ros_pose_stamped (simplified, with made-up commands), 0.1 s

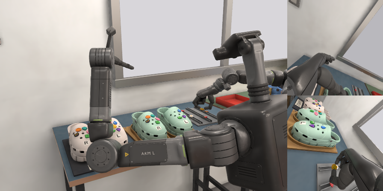R 496 -214 81, 15 4 -99, 75 65 14, 9, tips 18 29 107, 18 63 108, 6 44 67, -10 41 59, -22 41 54. L 566 231 358, 21 -90 -38, -98 -21 -3, 96, tips 15 12 123, 21 -106 124, 4 -106 125, -13 -107 122, -28 -104 102. Base. Camera -279 761 509, 76 -58 -27, -61 -79 -3
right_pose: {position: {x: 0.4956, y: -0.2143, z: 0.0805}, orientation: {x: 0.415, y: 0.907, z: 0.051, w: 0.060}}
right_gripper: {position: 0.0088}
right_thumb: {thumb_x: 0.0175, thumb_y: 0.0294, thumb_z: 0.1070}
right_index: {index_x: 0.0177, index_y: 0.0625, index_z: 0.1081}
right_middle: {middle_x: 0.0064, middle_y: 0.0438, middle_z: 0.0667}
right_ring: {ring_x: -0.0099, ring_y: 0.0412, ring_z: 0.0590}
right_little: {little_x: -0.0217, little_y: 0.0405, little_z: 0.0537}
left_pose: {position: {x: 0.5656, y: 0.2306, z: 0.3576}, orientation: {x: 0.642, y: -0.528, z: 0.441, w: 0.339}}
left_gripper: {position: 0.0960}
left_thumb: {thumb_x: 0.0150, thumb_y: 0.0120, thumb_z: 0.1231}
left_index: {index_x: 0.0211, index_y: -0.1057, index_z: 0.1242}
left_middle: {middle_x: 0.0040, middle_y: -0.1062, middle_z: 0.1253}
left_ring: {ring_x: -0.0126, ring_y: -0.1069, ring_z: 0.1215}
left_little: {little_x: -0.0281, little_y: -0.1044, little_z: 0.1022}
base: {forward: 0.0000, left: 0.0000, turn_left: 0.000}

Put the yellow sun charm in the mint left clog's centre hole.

right_pose: {position: {x: 0.4890, y: -0.1761, z: 0.0934}, orientation: {x: 0.494, y: 0.864, z: 0.069, w: 0.073}}
right_gripper: {position: 0.0000}
right_thumb: {thumb_x: 0.0177, thumb_y: 0.0310, thumb_z: 0.1055}
right_index: {index_x: 0.0182, index_y: 0.0585, index_z: 0.1061}
right_middle: {middle_x: 0.0064, middle_y: 0.0438, middle_z: 0.0671}
right_ring: {ring_x: -0.0099, ring_y: 0.0408, ring_z: 0.0595}
right_little: {little_x: -0.0212, little_y: 0.0402, little_z: 0.0540}
left_pose: {position: {x: 0.5657, y: 0.2305, z: 0.3574}, orientation: {x: 0.642, y: -0.528, z: 0.441, w: 0.339}}
base: {forward: 0.0002, left: 0.0000, turn_left: 0.000}
